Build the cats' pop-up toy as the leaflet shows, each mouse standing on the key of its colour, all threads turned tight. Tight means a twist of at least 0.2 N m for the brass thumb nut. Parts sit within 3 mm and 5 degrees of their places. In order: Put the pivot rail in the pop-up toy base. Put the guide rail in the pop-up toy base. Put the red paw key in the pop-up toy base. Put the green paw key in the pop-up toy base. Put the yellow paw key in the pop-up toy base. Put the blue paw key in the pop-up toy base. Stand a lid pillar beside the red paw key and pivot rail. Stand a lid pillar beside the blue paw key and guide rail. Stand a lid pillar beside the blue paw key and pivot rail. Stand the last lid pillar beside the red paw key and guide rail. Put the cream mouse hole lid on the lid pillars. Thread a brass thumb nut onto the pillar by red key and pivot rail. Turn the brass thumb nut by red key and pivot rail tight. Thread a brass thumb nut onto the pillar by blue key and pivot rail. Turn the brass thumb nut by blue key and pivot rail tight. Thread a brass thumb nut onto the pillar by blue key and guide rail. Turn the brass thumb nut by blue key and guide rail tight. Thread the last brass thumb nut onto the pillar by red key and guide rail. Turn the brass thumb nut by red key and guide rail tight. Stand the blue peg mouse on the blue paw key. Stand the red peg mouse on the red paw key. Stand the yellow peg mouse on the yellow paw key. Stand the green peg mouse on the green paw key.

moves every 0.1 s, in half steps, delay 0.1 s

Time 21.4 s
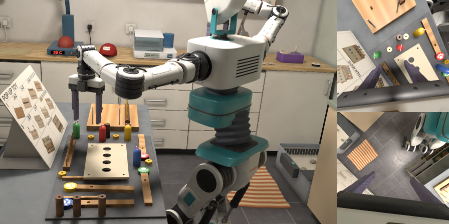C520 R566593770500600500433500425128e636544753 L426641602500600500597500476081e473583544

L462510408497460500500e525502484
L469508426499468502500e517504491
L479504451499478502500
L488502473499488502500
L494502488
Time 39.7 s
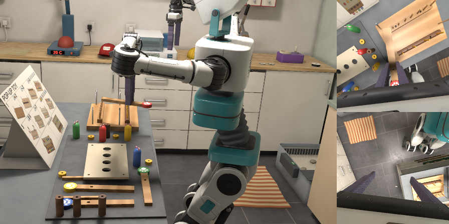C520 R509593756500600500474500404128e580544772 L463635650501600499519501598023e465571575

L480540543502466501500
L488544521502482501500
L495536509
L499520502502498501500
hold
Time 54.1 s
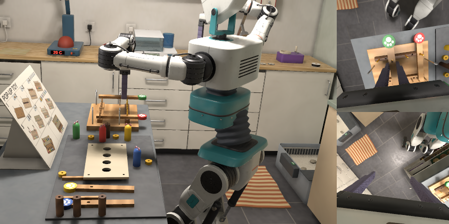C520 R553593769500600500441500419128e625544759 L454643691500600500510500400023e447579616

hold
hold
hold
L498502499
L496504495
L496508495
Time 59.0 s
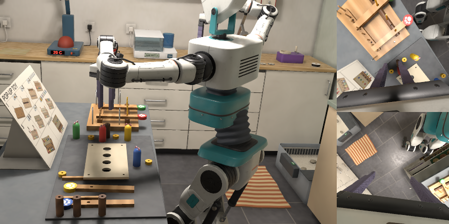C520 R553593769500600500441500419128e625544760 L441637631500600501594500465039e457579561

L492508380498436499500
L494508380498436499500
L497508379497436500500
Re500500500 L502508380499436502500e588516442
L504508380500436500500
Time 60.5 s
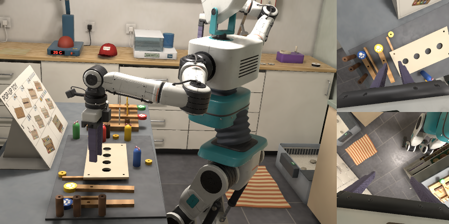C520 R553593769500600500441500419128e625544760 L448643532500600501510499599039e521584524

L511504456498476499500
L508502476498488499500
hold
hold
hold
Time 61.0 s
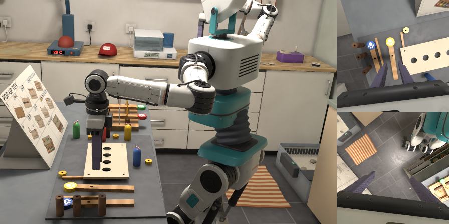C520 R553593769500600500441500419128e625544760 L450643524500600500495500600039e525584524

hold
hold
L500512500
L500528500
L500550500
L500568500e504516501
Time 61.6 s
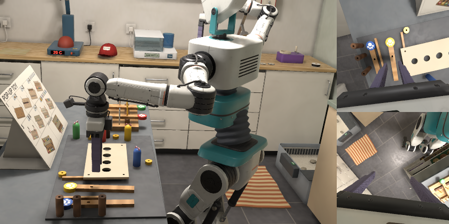C520 R553593769500600500441500419128e625544760 L450646524500600500495500600039e525584524

L500572500e502522501
L500566500
L499546502
L500528500
L500512500
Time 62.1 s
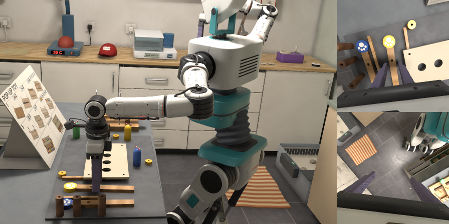C520 R553593769500600500441500419128e625544760 L450663524501600500495500600039e524588524

hold
L500500500
hold
L500500500500498500461
hold
hold
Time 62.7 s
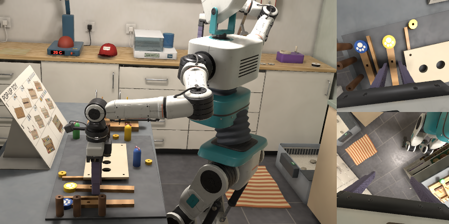C520 R553593769500600500441500419128e625544760 L450665524500600500494500600039e524588524

hold
hold
hold
L500498500
L500486500
L500470503500502500500
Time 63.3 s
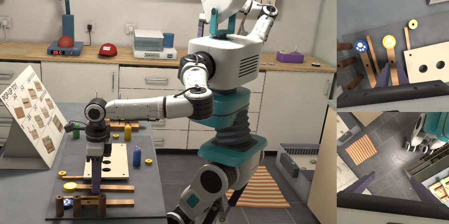C520 R553593769500600500441500419128e625544760 L450665524500600500494500600023e524588524

L497454513500508500500e503496500
L491444528500516500500
L484454551500530500500
L478470574500542500500
L473476593500554500500e462498501
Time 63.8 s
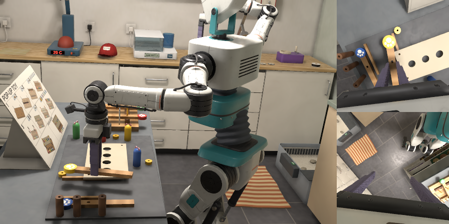C520 R553593769500600500441500419128e625544760 L447653532500600500512501599023e523586524

L472476608501564498500e448498502
L474476616501568498500e434498507
L477476618501568498500e429498511
L481474619502568501500e428496515
L484474619502568501500e424494520
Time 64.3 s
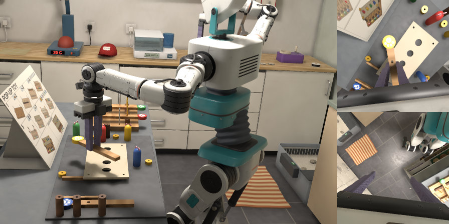C520 R553593769500600500441500419128e625544760 L440646563500600499568501574023e507585526

L490476618501568498500e415494528
L493476621501570498500
L496478620503570500500
L501480620503570500500
L506480620502570501500
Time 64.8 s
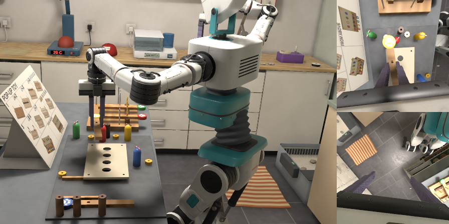C520 R553593769500600500441500419128e625544760 L438640596500600500599500515023e484582534

L508480620500570500500
L511482620500570500500
L516486621501570498500e426486582
L521492620503570500500e433482593
L524496620502570501500e441486596
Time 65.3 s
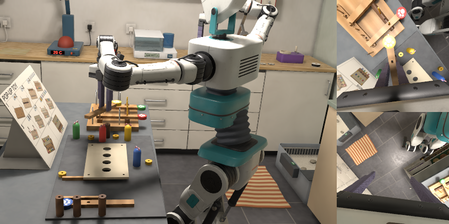C520 R553593769500600500441500419128e625544760 L442635630500600499586499449023e461579555

L528498618502568501500e448490606
L531500617501568498500e457492608
L535506615501566498500e467496606
L537516607503562500500e477500601
L531528587502552501500
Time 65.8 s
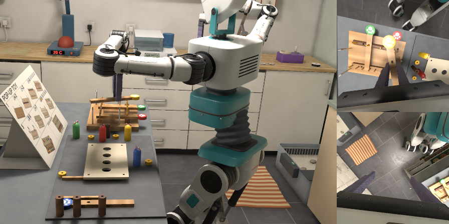C520 R553593769500600500441500419128e625544760 L451636662500600499537499407023e447576585

L524536567502540501500
L515534542503524500500
L508528522503512500500
L502516507
L500504500500502500500
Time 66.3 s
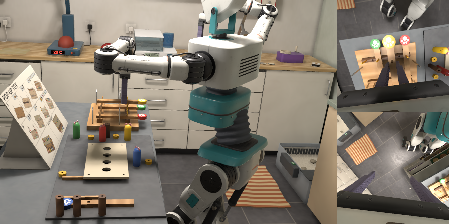C520 R553593769500600500441500419128e625544760 L456644675500600500510500401023e445579601

hold
hold
L500500500
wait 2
L500502500
L500506500500498500500
L501510498
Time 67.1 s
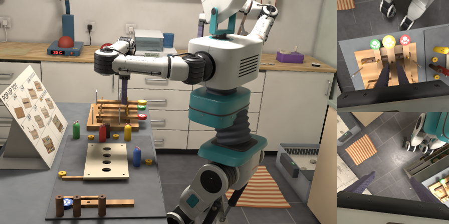C520 R553593769500600500441500419128e625544760 L456644675500600500510500400023e445580601

L501512498
L498510499
L500510500
L500512500
L500512500
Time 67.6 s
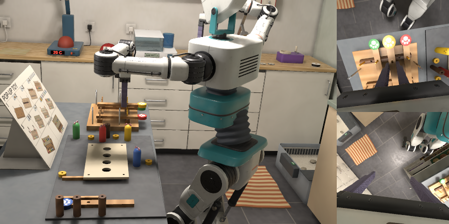C520 R553593769500600500441500419128e625544760 L456648675500600500511500401023e445581601

L500510500
L500510500
L500510500
L500510500
L500510500
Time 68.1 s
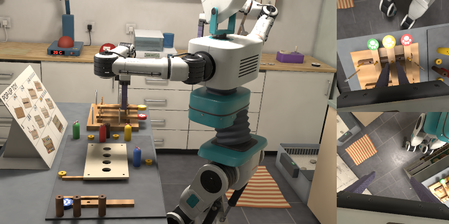C520 R553593769500600500441500419128e625544760 L456651675500600500511500401023e445583601

L500512500
L500512500
L500510500
L500510500
L500510500
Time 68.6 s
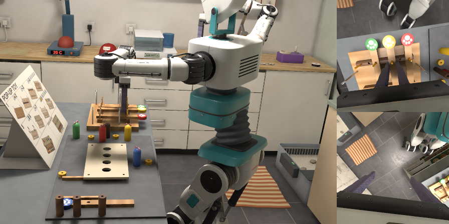C520 R553593769500600500441500419128e625544760 L456654675500600500511500401023e445584601

L500510500
L500510500
L500508500
hold
hold
L500500500
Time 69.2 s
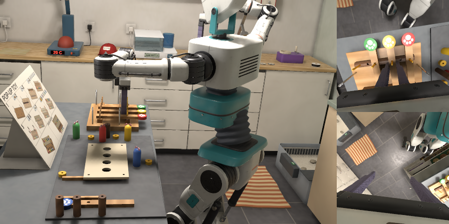C520 R553593769500600500441500419128e625544760 L456656675500600500511500401023e445585601

hold
hold
hold
L500500500500500500516
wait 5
L500496500
L500484500
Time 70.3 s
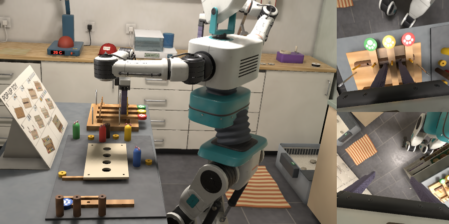C520 R553593769500600500441500419128e625544760 L456656675500600500511500401039e445585601

L498462496500496500500
L494438485500492500500
L487426467500484500500
L480432447500472500500
L472450425500462500500
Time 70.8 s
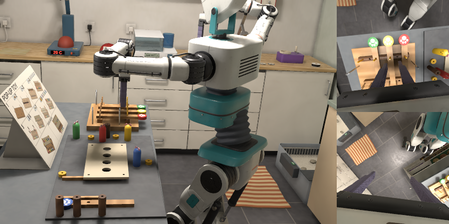C520 R553593769500600500441500419128e625544760 L454643672500600500518500402039e445580597

L466470403498452499500
L463486388498442499500
L465498382500438500500
L470504378498438499500
L474506376498436499500
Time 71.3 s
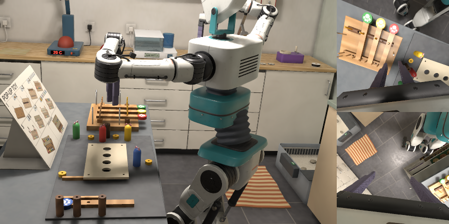C520 R553593769500600500441500419128e625544760 L445636645499600501562501421039e452579570

L480508376498436499500
L484508377498436499500
L488506375497434500500
L494506374497434500500
L498508375500434500500e591508434
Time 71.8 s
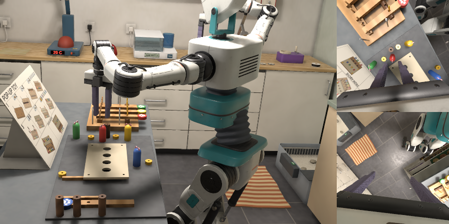C520 R553593769500600500441500419128e625544760 L440638610500600500596500472039e472581543

Re500502500 L503508376500434500500e594512444
L508506375497434500500e593512455
L514506374497434500500e590508466
L518508375498436499500e590508471
L524508377500436500500e586506480
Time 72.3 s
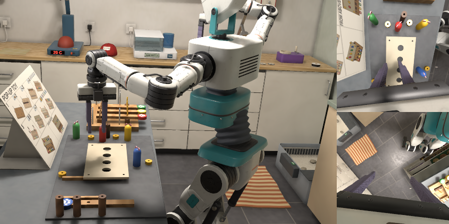C520 R553593769500600500441500419128e625544760 L441640575500600500593500536039e499584528

L530506379498436499500e585506485
L534506380497436500500e580506491
L537506380497436500500e574504496
L542506381498436499500e571504499
L548508383498438499500e559502502
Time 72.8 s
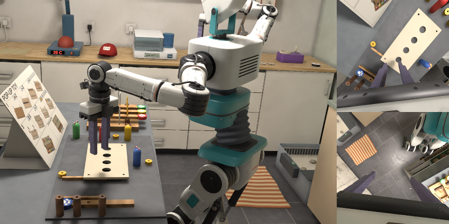C520 R553593769500600500441500419128e625544760 L449641541500600500555500584039e522585524

L551508385498438499500e555500504
L552504394497442500500e551502506
L549504407497450500500e536500505
L539504427500460500500e526502505
L526502450498474499500
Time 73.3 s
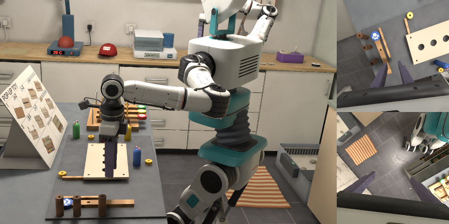C520 R553593769500600500441500419128e625545760 L463643511500600500501500600039e536586525

L516502472498484499500
L506502489
hold
hold
hold
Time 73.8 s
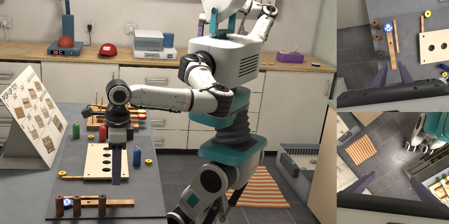C520 R553593769500600500441500419128e625544760 L467644504500600500487500599039e538586526

hold
L499512502
L499526502
L497548500
L497568500499502502500e505530504
L500572500
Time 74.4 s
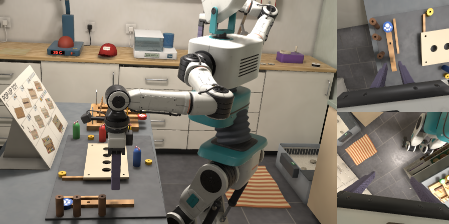C520 R553593769500600500441500419128e625544760 L467650504500600500487500599039e538588526

L500564500500500500500
L500546500
L500528500
L500512500
L500504500
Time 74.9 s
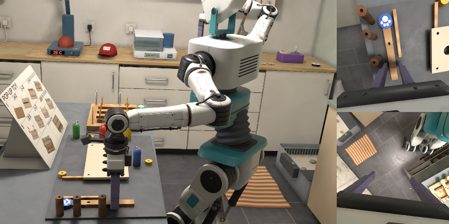C520 R553593769500600500441500419128e625544760 L467665504500600500488500599039e538593526

hold
hold
L500498500500500500461
hold
L500500500
hold
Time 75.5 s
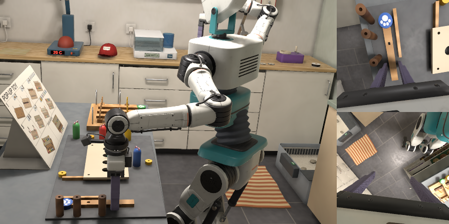C520 R553593769500600500441500419128e625544760 L467665504500600500488500599029e538593527

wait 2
L500498500
L500486500
L496470505500502500500e498496499
L493458519500510500500
L483452538500518500500
